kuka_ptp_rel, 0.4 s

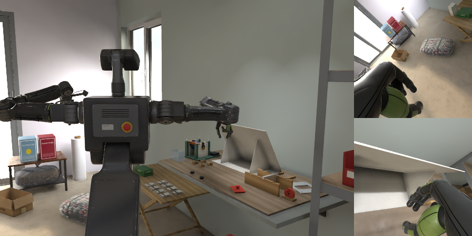R joints 59 85 -55 105 53 -111 110, 367 -562 217, 0 -1 -100, -14 -99 1, 27, tips 15 26 125, 24 67 125, 7 68 126, -10 40 66, -21 39 60. L joints 86 88 -56 144 78 -97 71, 330 328 309, 0 1 -100, -94 -34 0, 9, tips 15 -29 124, 15 -64 125, 7 -44 74, -10 -40 66, -22 -39 60. Torso joints 422. Base. Camera -1374 -224 571, 99 -3 -14, -3 -100 0

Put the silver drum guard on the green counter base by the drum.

R: PTP_REL {A1 1.25, A2 16.27, A3 -8.61, A4 2.12, A5 8.59, A6 6.01, A7 8.72}
R: GRIP(26.4)
L: PTP_REL {A1 -0.05, A2 0.03, A3 -0.05, A4 0.05, A5 -0.07, A6 0.07, A7 0.03}
L: GRIP(9.2)
